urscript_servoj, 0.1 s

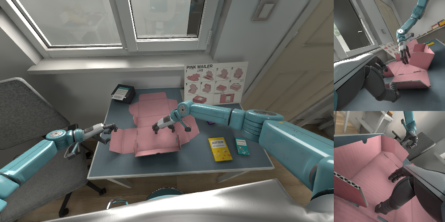R joints 56 23 -81 69 87 -42 -54, 465 -47 17, 2 0 -100, 9 100 0, 83, tips 15 -2 124, 21 95 126, 4 96 125. L joints 31 44 -47 62 139 -56 -91, 455 223 63, 0 -59 -81, -51 69 -51, 25, tips 18 -20 105, 16 -76 108, 6 -44 74. Torso joints 327. Base. Camera 132 -11 654, 60 -9 -80, -15 -99 0
servoj([0.9705, 0.3974, -1.4173, 1.2030, 1.5234, -0.7336, -0.9353]) # right
rq_move(35) # right
set_thumb([0.015, -0.002, 0.124]) # right
set_index([0.021, 0.095, 0.126]) # right
set_middle([0.004, 0.096, 0.125]) # right
servoj([0.5416, 0.7613, -0.8134, 1.0907, 2.4231, -0.9825, -1.5961]) # left
rq_move(189) # left
set_thumb([0.018, -0.020, 0.105]) # left
set_index([0.016, -0.076, 0.108]) # left
set_middle([0.006, -0.044, 0.074]) # left
set_torso([0.327])
set_base([0.000, 0.000, 0.0000])

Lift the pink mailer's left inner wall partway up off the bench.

servoj([0.9750, 0.3701, -1.4410, 1.1653, 1.5036, -0.7533, -0.9181]) # right
rq_move(23) # right
set_middle([0.004, 0.106, 0.127]) # right
servoj([0.4467, 0.7897, -0.7233, 1.1711, 2.4383, -0.9264, -1.7507]) # left
rq_move(185) # left
set_thumb([0.018, -0.019, 0.106]) # left
set_index([0.017, -0.076, 0.108]) # left
set_torso([0.326])
set_base([0.000, 0.000, -0.0005])
